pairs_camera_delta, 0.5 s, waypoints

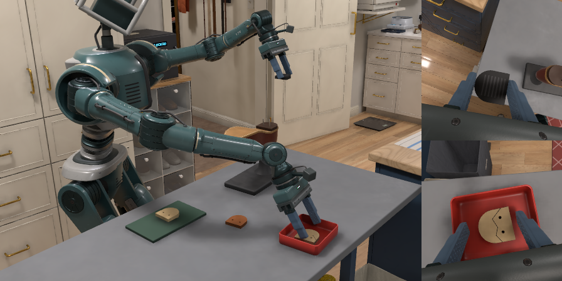R 253 220 1261, 45 89 4, -55 32 -77, 74. L 262 -238 1747, 40 92 2, -63 29 -72, 48. Base. Camera 687, -3 -94 -34

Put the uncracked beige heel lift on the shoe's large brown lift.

R: position x=-51 y=-49 z=+7 rotation rx=+0.0 ry=-1.6 rz=-0.2 | L: position x=+0 y=+0 z=+0 grip=-10 | base forward=+0 left=+0 turn_left=+0.0
